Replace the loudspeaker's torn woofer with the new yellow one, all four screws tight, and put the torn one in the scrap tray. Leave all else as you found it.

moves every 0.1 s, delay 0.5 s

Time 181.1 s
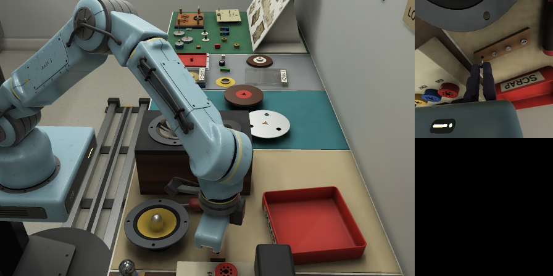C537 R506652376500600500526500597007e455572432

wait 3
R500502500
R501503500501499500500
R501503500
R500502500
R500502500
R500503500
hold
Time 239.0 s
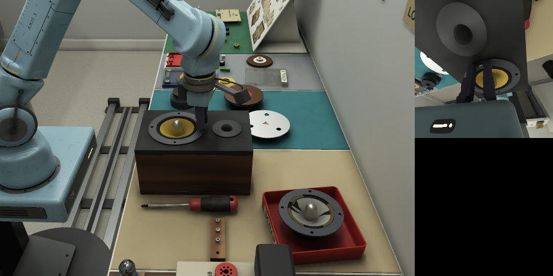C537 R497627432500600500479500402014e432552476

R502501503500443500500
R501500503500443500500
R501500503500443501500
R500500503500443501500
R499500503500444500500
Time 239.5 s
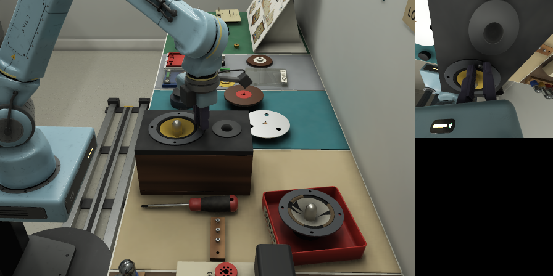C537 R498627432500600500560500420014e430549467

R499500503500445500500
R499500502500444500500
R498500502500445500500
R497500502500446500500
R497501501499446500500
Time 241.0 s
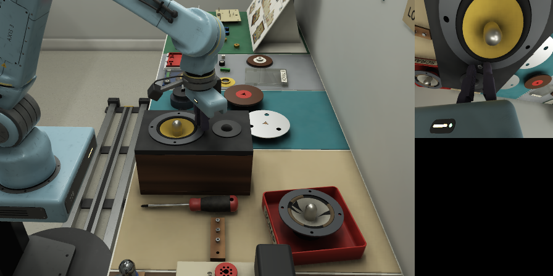C537 R496628435500600500443500582014e423545450

R501500497500448500500
R502500499500451500500
R502501499500455500500
R502500500500471500500
R502500500500488500492
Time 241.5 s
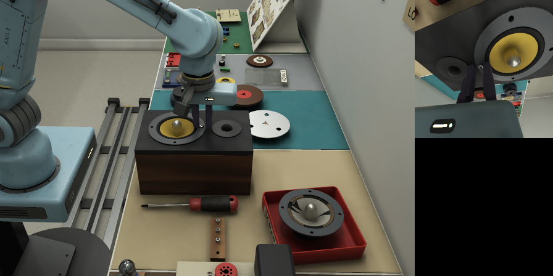C537 R495628434500600500400500500014e421545445

hold
hold
hold
hold
R500500500500501500497
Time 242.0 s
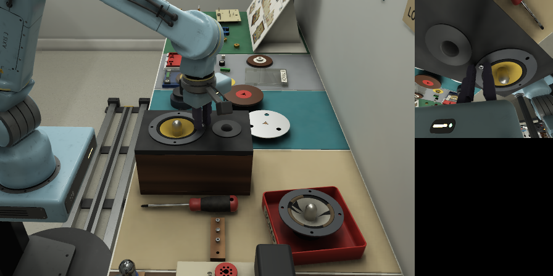C537 R496628433500600500431500427014e421546441

hold
hold
R500500501500522499500
R500500502500543499500
R500500502500551500500
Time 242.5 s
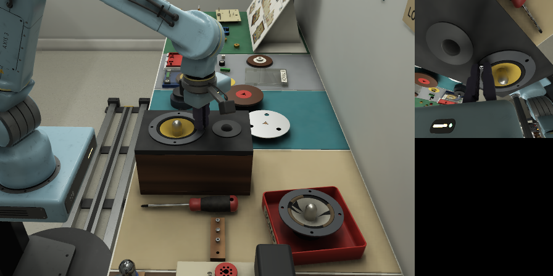C537 R496628433500600500433500425007e422546441

R500500502501552500500
R500500502501552500500
R500500502500553500500
R501499502500552500500
R501499502500552500500
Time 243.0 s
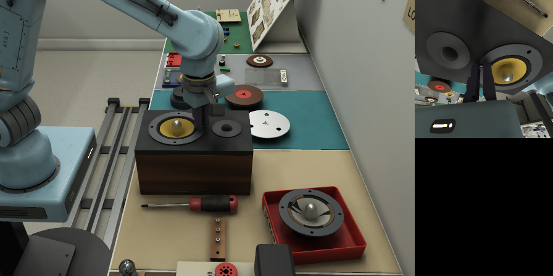C537 R496628433500600499414500450007e421545442

R501499502500552500500
R502499502500552500500e503500512
R502499501500553500500
R502499501500553500500
R502499501500554500500
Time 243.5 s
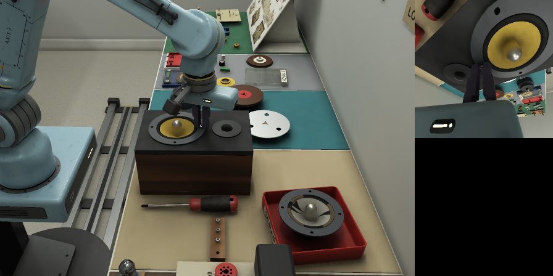C537 R496628434500600500410500543007e422545447

R502499500500554500500
R502499500500554500500
R502499500500555500500
R502499499500555499500
R501499499500553499500
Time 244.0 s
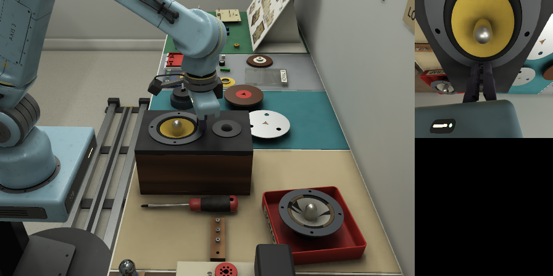C537 R497628434500600500487500599007e424545452

R501499499500553500500
R501499499501555500500
R501499499501555500500
R500499498500556500500
R500498498500557500500
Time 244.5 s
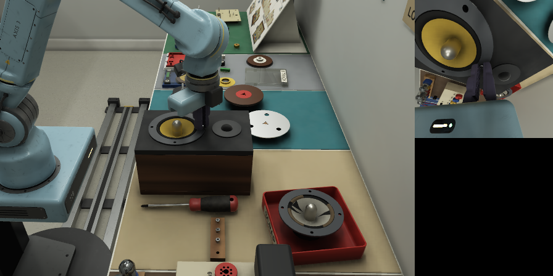C537 R498628434500600500578500563007e426546457

R499498499500558499500
R499498499500556499500
R499498499500557499500e506505519
R499498499500557499500
R498498500500558499500
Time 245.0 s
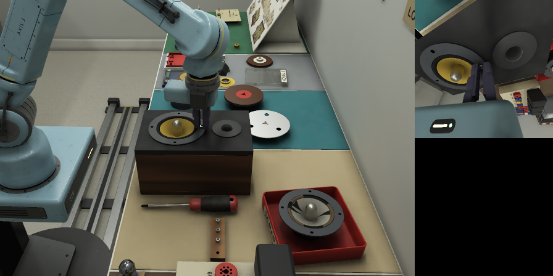C537 R498628433500600500595501468007e428548463

R499498500500546499500
R499498500500523500500
R500498500500506500508
hold
hold
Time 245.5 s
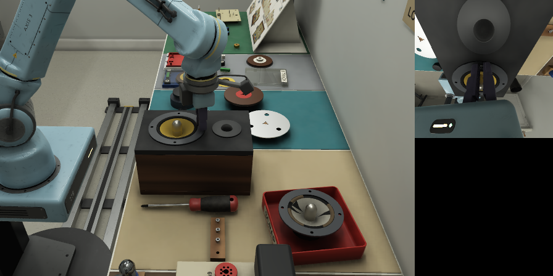C537 R497628433500600500517500401007e431550472

hold
hold
hold
R499494499
R499488497500497500500
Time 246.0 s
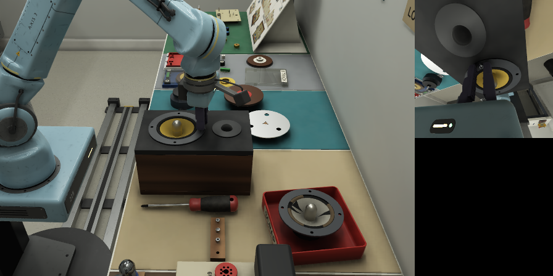C537 R497628433500600500474500403015e433552476

R502483489500485500500
R505482482500471500500
R506489476500460500500
R506496474500454500500
R507500472500452501500
R507500473500452501500
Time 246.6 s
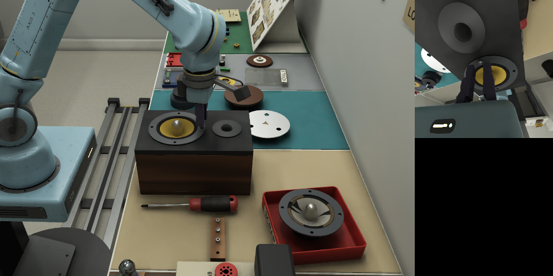C537 R497624432500600500479500402015e431551475

R507500474500452501500
R506500475500452500500
R506500475500452500500
R506501474500451500500
R505501475500453500500
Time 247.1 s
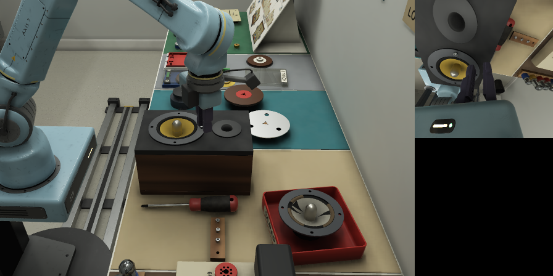C537 R500620418500600500555500416015e433550462

R504500475500453500500
R504500475500452500500
R503500474500451500500
R503500474499452500500
R503504474499452500500
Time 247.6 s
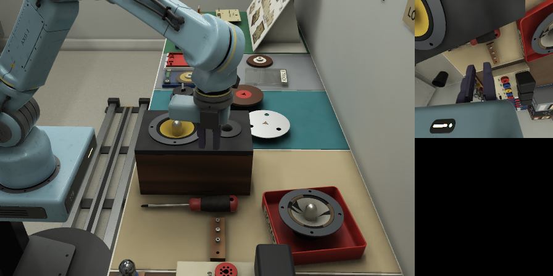C537 R503620404500600500600500491015e436552449

R502516475500452500500
R502530477500458500500
R501545485500474500500
R501554495500490500500
R500553500
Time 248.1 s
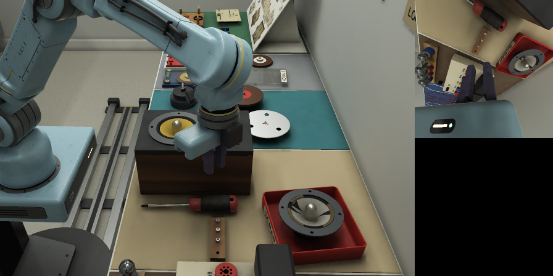C537 R505620391500600500570500572015e438556436

R499546500499500500500
R499531500
R500518501
R500508500
hold
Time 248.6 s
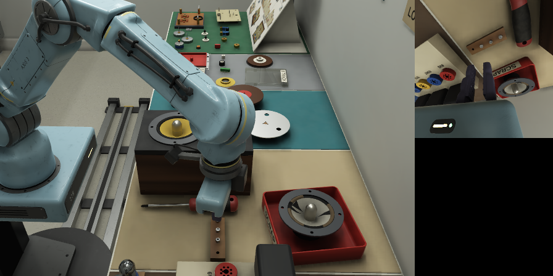C537 R506641383499600501526499597015e442562425

R500500500
hold
hold
hold
hold
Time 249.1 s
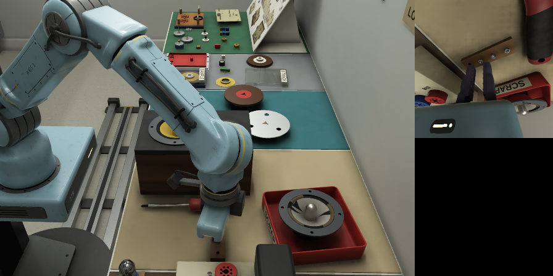C537 R506654383499600500526500597015e446566424

R500505500
R499509500500500499500
R499510499
R499507498
hold
hold
R500500500500500500491
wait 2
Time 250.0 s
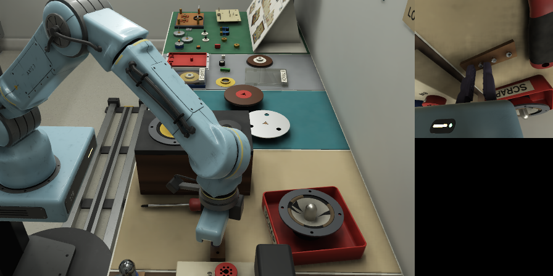C537 R506656383500600500526500597015e446567423

hold
hold
R500500500500500500497
hold
hold
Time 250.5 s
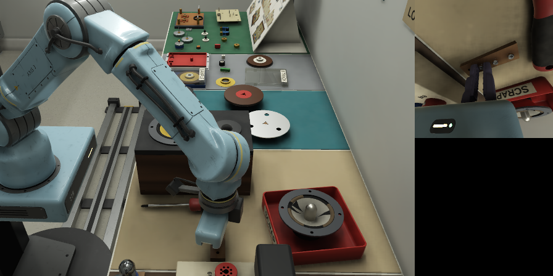C537 R505658382500600500526500597008e447568423

R500495500
R500488500
R500480500
R500473500
R501461499
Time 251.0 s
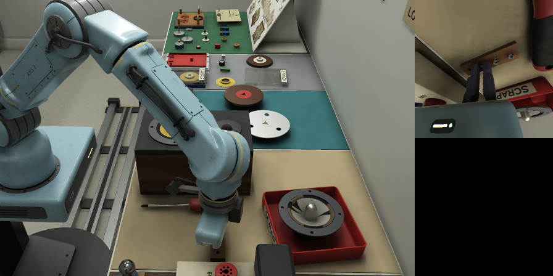C537 R505657382500600500526500597007e447567423

R500450500
R499444501500498500500
R497444504500494500500
R489455515500478500500
R481468527500461501500
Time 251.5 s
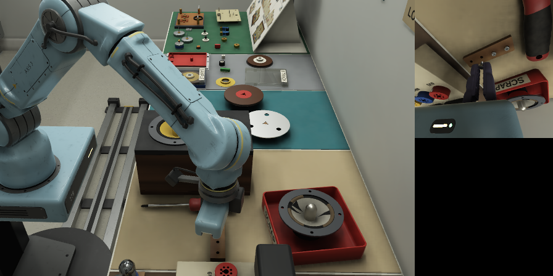C537 R506650382500600500526500597007e444565424

R476482534500452501500
R474494537500448501500
R473500537500446500500
R473500537500446500500
R474500537500446500500
